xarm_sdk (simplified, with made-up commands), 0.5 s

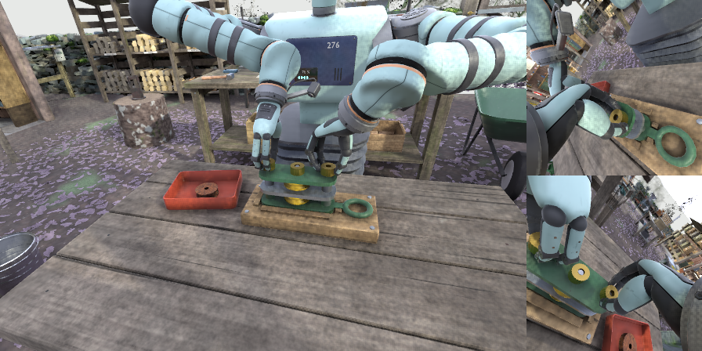R 467 -59 125, 0 0 -100, 99 -14 0, 23, tips 14 22 104, 18 57 105, 3 57 105. L 467 60 123, 0 0 -100, 49 87 0, 22, tips 13 -22 104, 18 -56 105, 3 -57 105. Base. Camera 932 79 377, -82 -27 -50, -28 96 -7
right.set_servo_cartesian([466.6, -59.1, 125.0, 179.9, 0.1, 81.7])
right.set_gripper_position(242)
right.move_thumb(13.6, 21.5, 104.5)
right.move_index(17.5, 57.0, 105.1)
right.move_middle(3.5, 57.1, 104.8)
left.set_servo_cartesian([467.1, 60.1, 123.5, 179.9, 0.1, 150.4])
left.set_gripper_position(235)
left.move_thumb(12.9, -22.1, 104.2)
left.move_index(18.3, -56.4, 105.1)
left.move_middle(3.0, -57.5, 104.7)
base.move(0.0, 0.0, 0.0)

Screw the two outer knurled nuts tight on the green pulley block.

right.set_servo_cartesian([464.7, -61.1, 124.3, 180.5, 0.0, 138.8])
right.set_gripper_position(330)
right.move_thumb(12.5, 17.6, 104.5)
right.move_index(17.7, 61.4, 105.1)
right.move_middle(3.6, 60.9, 104.9)
left.set_servo_cartesian([467.0, 58.6, 122.9, 179.8, 0.1, 208.1])
left.set_gripper_position(328)
left.move_thumb(13.7, -18.1, 104.5)
left.move_index(18.4, -61.3, 105.4)
left.move_middle(2.5, -62.2, 104.9)
base.move(0.1, 0.1, 0.0)
